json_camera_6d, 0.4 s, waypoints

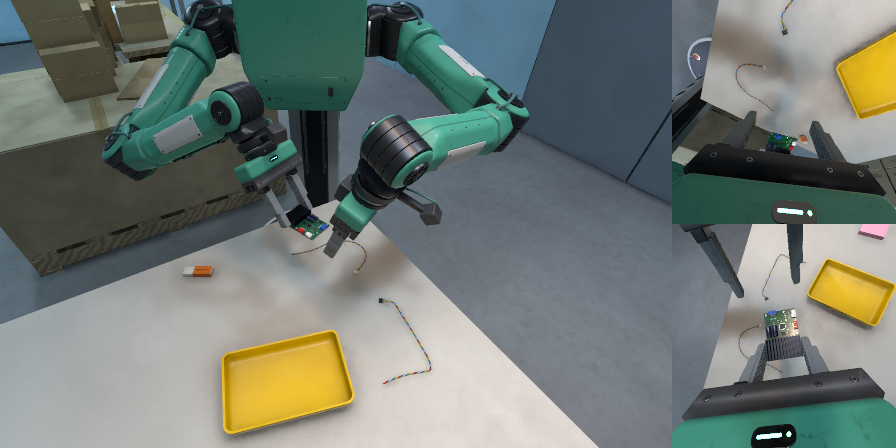R -76 -21 684, 44 85 31, -61 53 -59, 50. L 16 17 641, -30 53 80, -54 59 -59, 80. Camera 617, 0 -74 -67
{"right": {"position": [-0.076, -0.021, 0.684], "rotation": [0.658, -0.067, -0.750, -0.615, 0.528, -0.586], "gripper": 0.050}, "left": {"position": [0.016, 0.017, 0.641], "rotation": [0.786, 0.608, -0.111, -0.543, 0.594, -0.594], "gripper": 0.080}}

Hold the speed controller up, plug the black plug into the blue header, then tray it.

{"right": {"position": [-0.076, -0.021, 0.684], "rotation": [0.657, -0.068, -0.750, -0.615, 0.527, -0.586], "gripper": 0.040}, "left": {"position": [0.098, 0.078, 0.679], "rotation": [0.976, 0.208, -0.065, -0.195, 0.703, -0.683], "gripper": 0.033}}
